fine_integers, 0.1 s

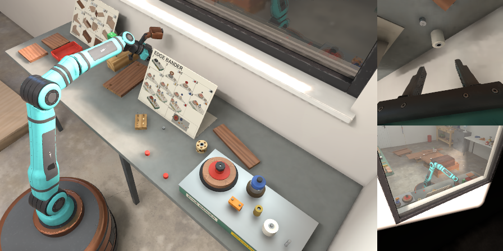R 954 30 122, 61 -46 -65, 60 80 -1, 62. Base. Camera -23 -933 1175, 51 38 -77, 62 -79 2
95405,2979,12194,7178,21827,-3424,6171,0,0,0

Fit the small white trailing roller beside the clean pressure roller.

97433,1712,8557,7497,21635,-3540,6171,1,2,-1
